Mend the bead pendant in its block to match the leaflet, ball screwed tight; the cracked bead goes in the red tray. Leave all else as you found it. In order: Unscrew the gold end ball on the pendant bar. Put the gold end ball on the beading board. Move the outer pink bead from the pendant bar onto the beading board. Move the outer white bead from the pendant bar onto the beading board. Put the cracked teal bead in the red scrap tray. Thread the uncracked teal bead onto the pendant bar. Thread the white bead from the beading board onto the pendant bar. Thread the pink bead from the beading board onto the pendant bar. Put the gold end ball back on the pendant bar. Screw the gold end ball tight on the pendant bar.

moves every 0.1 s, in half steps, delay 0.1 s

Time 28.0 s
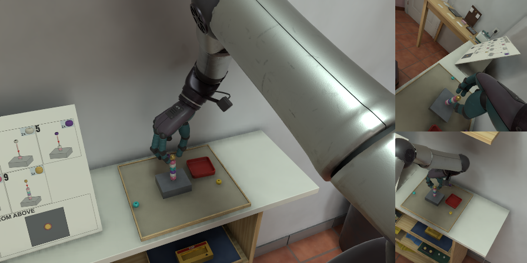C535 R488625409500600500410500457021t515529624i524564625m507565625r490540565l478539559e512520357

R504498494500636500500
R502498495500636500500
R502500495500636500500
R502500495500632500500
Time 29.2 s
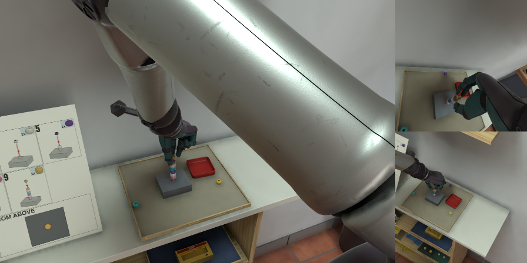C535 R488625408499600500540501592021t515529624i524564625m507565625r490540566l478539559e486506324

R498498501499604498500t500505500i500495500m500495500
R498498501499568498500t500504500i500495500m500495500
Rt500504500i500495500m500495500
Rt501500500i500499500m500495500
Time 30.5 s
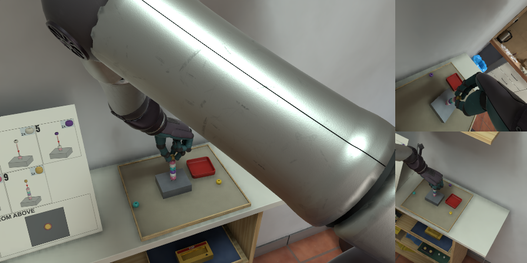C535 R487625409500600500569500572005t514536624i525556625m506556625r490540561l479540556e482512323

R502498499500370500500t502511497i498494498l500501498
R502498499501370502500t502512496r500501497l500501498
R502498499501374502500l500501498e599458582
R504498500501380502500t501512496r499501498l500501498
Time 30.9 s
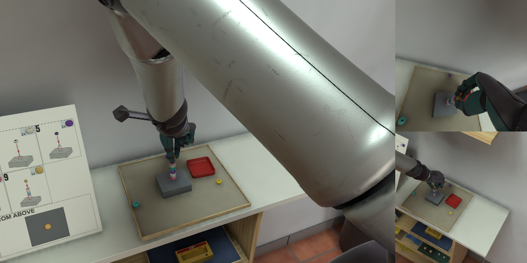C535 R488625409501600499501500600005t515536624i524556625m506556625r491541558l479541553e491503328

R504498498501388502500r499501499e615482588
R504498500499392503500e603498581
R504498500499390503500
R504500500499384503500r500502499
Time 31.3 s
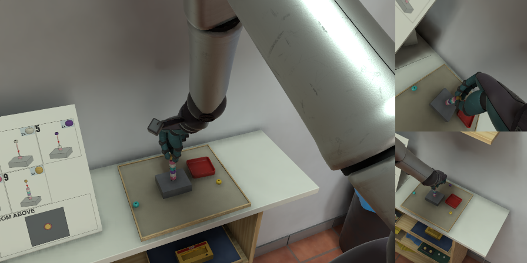C535 R488625409501600501436500577005t514536624i524556625m506556625r490542556l478542551e509499342

R504500500498376501500
R503500501498372501500
R503500501499370498500
R503500501500368500500
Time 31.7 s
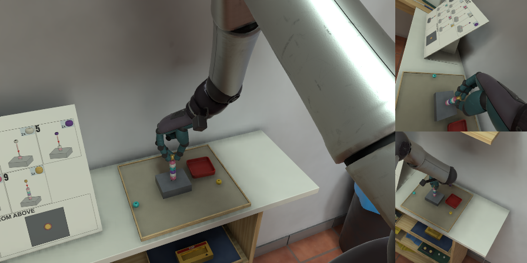C535 R488625409500600501401500515005t514536624i524556625m506556625r490543556l478542551e516505352

R501500502500368500500
R500500500499384498500t501506498i499497499m500497499
R500500500499414498500t500499500i500499500m500499500
R500500500499448498500t500498500i500502500m500502500
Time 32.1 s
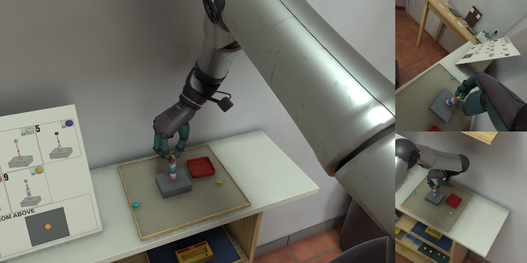C535 R488625409499600501419500442005t514536624i524556625m506556625r490543556l478542551e515520358

Rt500497500i500504500m500505500
R500500500500492500500t500494500i500509500m500509500r500499502l500499501
Rt500494500i500508500m500508500r500496504l500499503
Rt501497500i500505500m500504500r500499505l500499503
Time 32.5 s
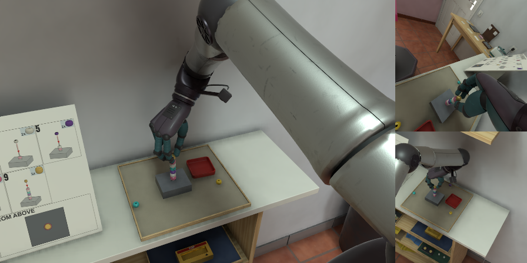C535 R488625409500600500434500425014t514532624i524560626m506560625r490543556l478541551e514525359

Rm501501500r500499503l501498506
R502498499500516500500r500501504l500500503
R504498498500544500500l500500503
R505498497500578500500r500501503l500500502
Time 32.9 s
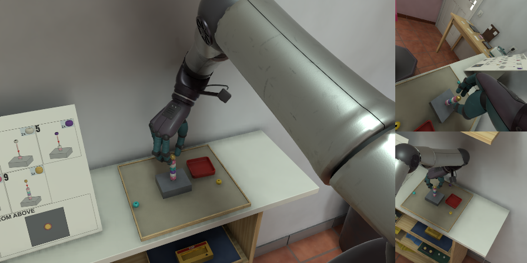C535 R488625409500600500433500426021t515529624i524565626m506565625r490541561l478539557e514525359

R505498497501604502500r500500502
R504498496501618502500e513416469
R504498496500624500500r500499501l501500501
R503498496500626500500r500499501
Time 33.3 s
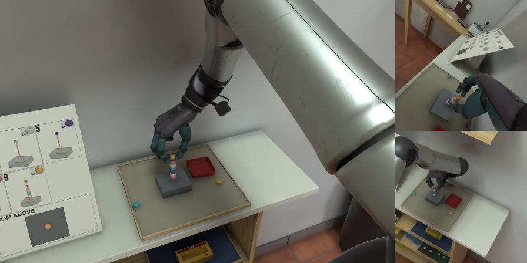C535 R488625409500600500404500472021t515529624i524565626m507565625r490541564l478539559e515514356

R502498495500628500500
R500498496500624500500r500499501
R502498495500616500500i500499500
R501498497499608498500
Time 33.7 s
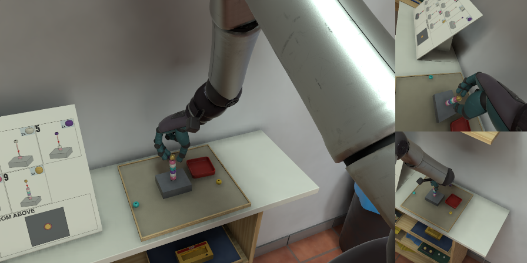C535 R488625409499600500411499546021t515529624i524565626m507565625r490540565l479539559e515502348

R500498496499602498500
R498498496499602498500
R496498497501606497500
R495498498502614499500
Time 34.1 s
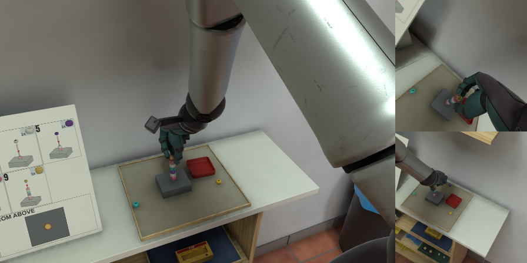C535 R488625408499600499456501590021t515529624i524564626m507565625r490540566l479539559e506498339

R495498498502620499500
R495498498502624499500e404564425
R496498500502626499500
R496498502502620499500t500505500i500494500m500495500
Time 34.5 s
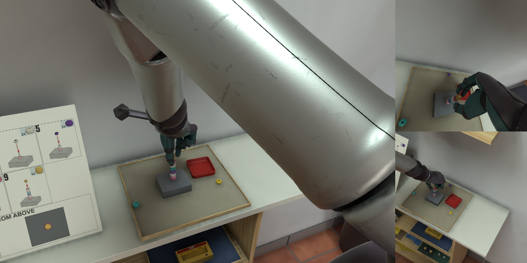C535 R488625408499600499525501597021t515529624i524564626m507565625r490540566l479539559e486506324

R497498504501608497500
R496498502501580497500t500505500i500494500m500495500
R496498502499546498500t500505500i500494500m500495500
Rt500505500i500494500m500495500
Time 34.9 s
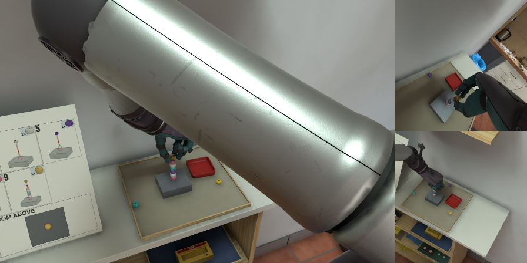C535 R488625408500600500579500561011t515533625i524559626m507560625r490540566l479539559e480516322

Rt500505500i499499499m500498500
Rt500503499i499497499
Rt501507497i498495498m499497498r500501498l500500499
Rt501511496i498492498m499494497r500500497l500500497
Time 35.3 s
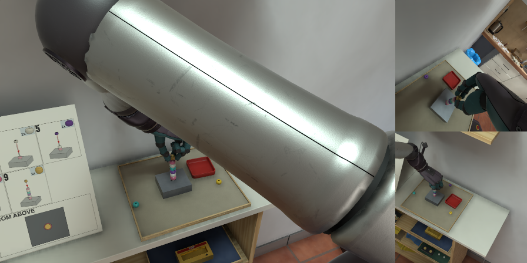C535 R487625409500600500584500554007t515536625i524557626m507558626r490540566l479539559e479518323

Ri498492497
R503500501r500500497
Rr500500497l501501498
Ri499494498l501501498
Rr500500497l501501498
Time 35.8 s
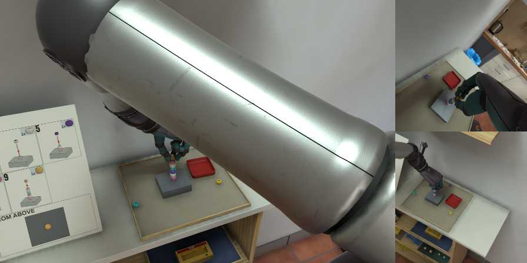C535 R487625409500600500584500554005t515536624i524556626m506557625r490540561l479540556e479518323

Rl500500498
hold
R502498499500494500500r500501498l500500498
R502498499500470500500e505480493
R501498497501440502500
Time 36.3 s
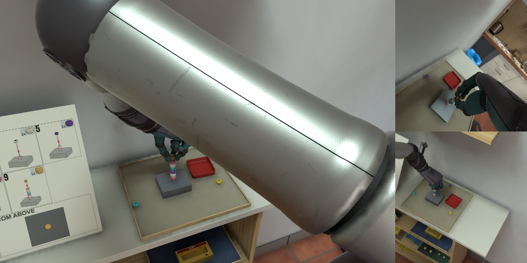C535 R487625409500600500583500556005t515536624i524556626m506558625r490541558l479540553e479518323

R501498497501408502500r499501498l500501499
R501498497501386502500
R503498496502376499500
R503498496500374500500r500502499l500501499
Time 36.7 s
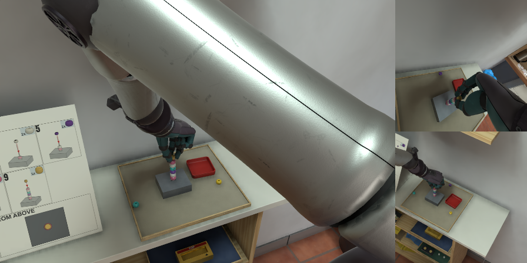C535 R487625409500600500541500591005t515536624i524555626m506557625r490542556l478541552e482510322

R502498499501380502500
R503498501501388502500e613454591
R504498500502400504500
R504498498499408503500e621478585
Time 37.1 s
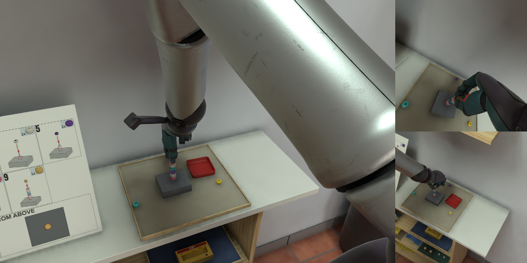C535 R487625408501600500471500596005t515536624i524555626m506557625r490543556l478542551e497500333

R504498498499418503500
R504500500499422503500
R504500500501418502500
R505500497501408502500
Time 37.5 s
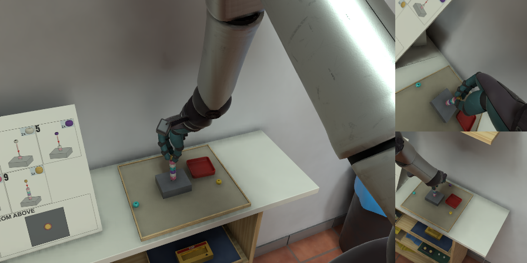C535 R488625408500600500428500570005t515536624i524555626m506557625r490543556l478542551e516497345

R505500497500394500500
R504500500498382501500
R504500500497374499500
R504498500499372498500
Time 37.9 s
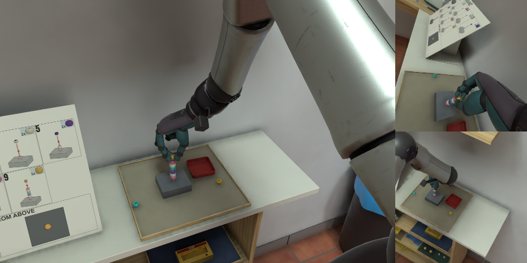C535 R488625408499600501401499512005t516536624i524555626m506557625r490543556l478542551e522503353

R503498501499372498500
R503498501499378498500t500508497i499496498m500497498
R503498501499402498500t500503499i500499499m500499499
R500498500500434500500t500499500i500501500m500501500
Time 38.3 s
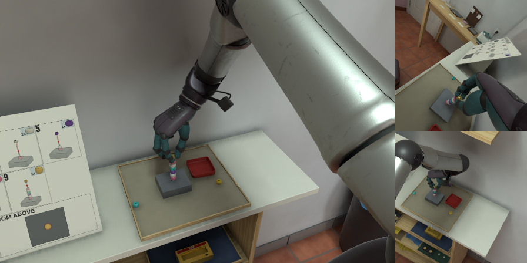C535 R488625409500600500419500441005t516536624i524555625m506557625r490543556l478542551e519517359

R500498500500466500500t500497500i500503500m500503500
R502498499500486500500t500495500i500505500m500505500
R502500499t499492500i500509500m500508500r500498504l500498503
Rt500495500i499507500m500505500l501497505
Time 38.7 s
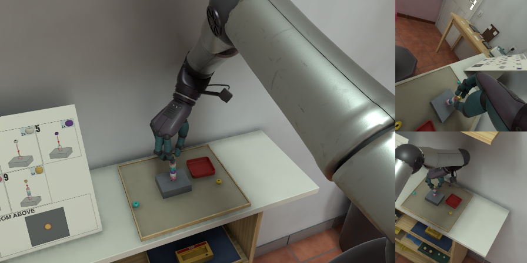C535 R488625409500600500434500425013t516532624i524560625m506561625r490543556l478542551e517524361

Rt500498500i499504500r500498507l500499503
Rr500500504l501499505
Ri500499500r500500502
R501498497r500500502l501499504
